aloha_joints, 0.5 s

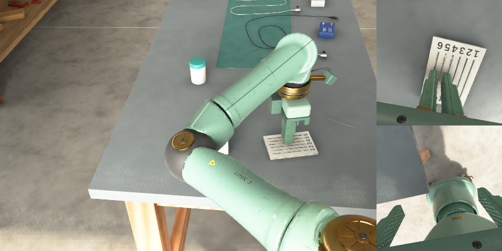R joints 144 8 -88 99 -91 111 -124, 411 32 152, 0 0 -100, 0 -100 0, 110. L joints 102 56 -68 103 140 -136 21, 550 306 19, -1 0 -100, -97 -24 0, 8. Torso joints 138. Camera -182 370 657, 75 16 -64, 15 -99 -7
[1.777, 0.971, -1.185, 1.791, 2.443, -2.369, 0.359, 0.07, 2.510, 0.138, -1.537, 1.734, -1.595, 1.935, -2.160, 1.00, 0.138]

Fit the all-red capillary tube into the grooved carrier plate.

[1.939, 0.960, -1.262, 1.719, 2.578, -2.441, 0.373, 0.66, 2.509, 0.138, -1.538, 1.734, -1.595, 1.934, -2.160, 1.00, 0.138]
